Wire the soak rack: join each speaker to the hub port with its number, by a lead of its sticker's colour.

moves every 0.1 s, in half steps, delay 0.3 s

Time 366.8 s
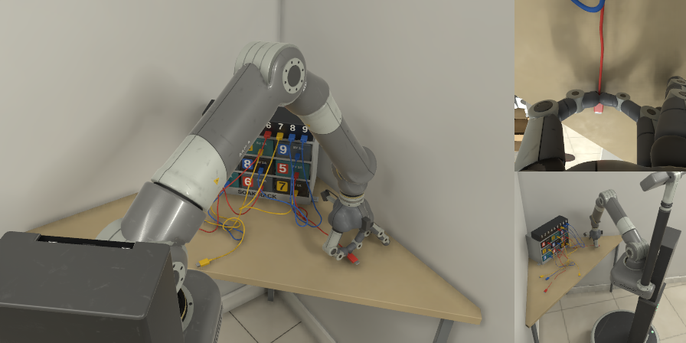C536 R558731478504600496583499555000t500487658i530614666m500508660r470609669e504587442

hold
Rr500501499
Rt500503498i500502498m500495497r500503498
Ri500502498r500504497
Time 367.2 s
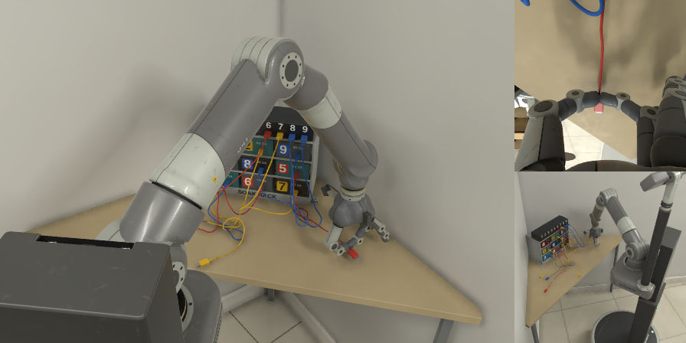C536 R558729478504600496583499555000t500487658i530614666m500508660r470608669e504586441

Rr500504497
Rt500504498i500498501m500494497
Ri500496503r500501500
Ri500495504m500493496r500499501
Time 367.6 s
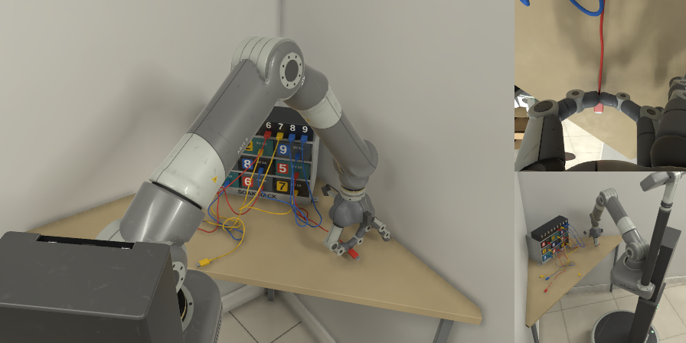C536 R558729478504600496583499555000t500487658i530617664m500508660r470612667e504586442

Rt500505497i500495503m500492495r500497502
R497492499502498499500m500491495
R494478497503494496500t500506497r500497502
R486462494507486492500i500497502m500490494r500497502
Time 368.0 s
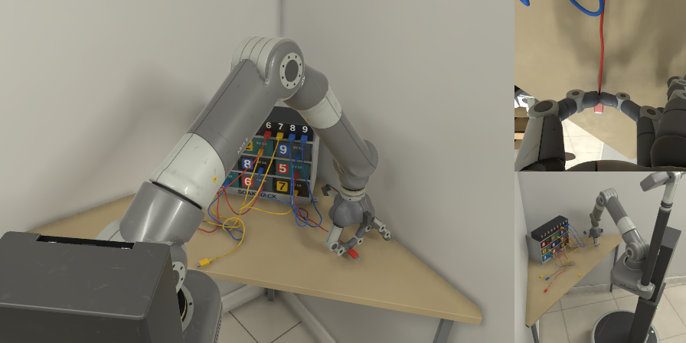C536 R558729478504600496583499555000t500487658i530612667m500508660r470612667e504586442

R476450493510476485500t500507496i500496502r500496502
R467440488513466482500i500496503m500489493r500496502
R457432487517454482500t500508496m500488493r500498501
R451426485520448482500i500500501m500487492
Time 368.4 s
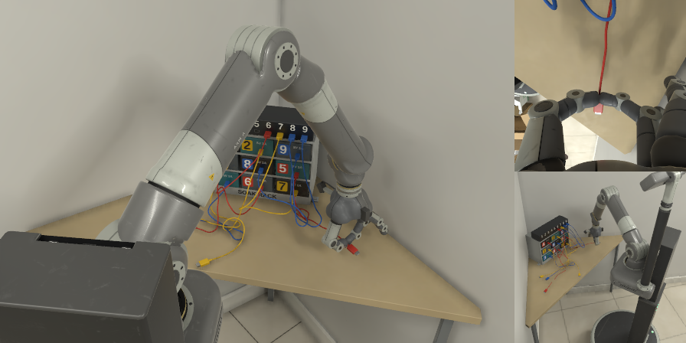C536 R555722477510599502577491564000t500487658i530608669m500508660r470608669e500576437

R448422487519444485500t500508495i500501499r500502499
R442422493514440492500t500509495i500502498m500486491
R440424498507438496500i500502498m500485491r500503499
R442430506502436499500t500510494i500503498m500484490r500502499e492462421
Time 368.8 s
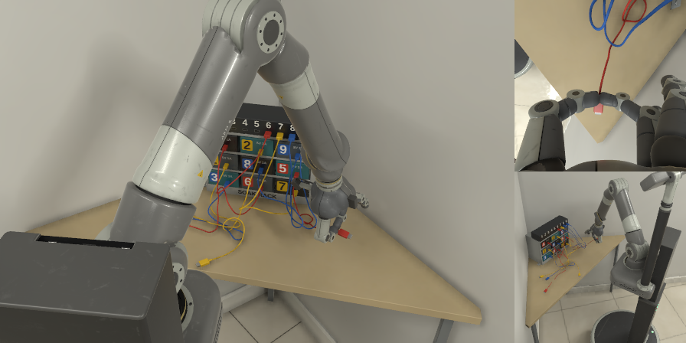C536 R545706475519596522545471585000t500488658i530607671m500508660r470606670e494558419

R437434518496434502500e489474445
R435442530492434502500t500511494i500501500m500483489e488482465
R437448538489434501500t500511493m500482488
R435456548488436499500t500512493i500499501m500481488
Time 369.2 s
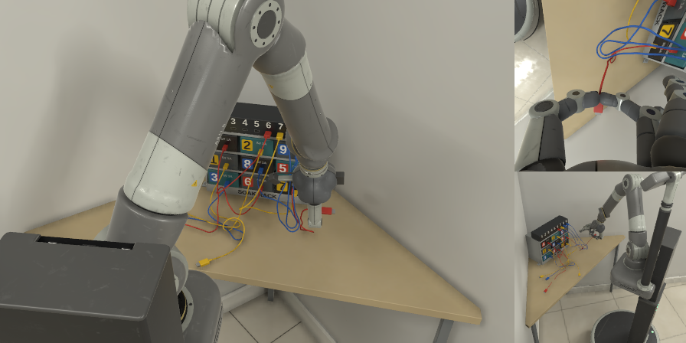C536 R531690476509595531499469595000t500488658i530609668m500508660r470609669e492548401

R436464559486436496500i500498501m500480487r500499500
R436474568485438492500t500512492r500499501
R438482574484440488500t500513492i500498501m500479486r500498501
R439488578485442485500t500514491m500478485
